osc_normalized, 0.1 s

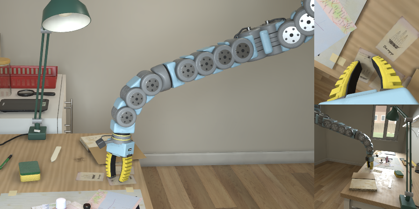R 775 53 10, 8 9 -99, 73 -69 -1, 31. Base. Camera 904 1543 741, -16 -94 -30, -99 15 5

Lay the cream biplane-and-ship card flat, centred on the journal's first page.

[-0.028, -0.002, -0.003, -0.010, 0.010, -0.007, 0.36, 0.000, 0.000, 0.000]
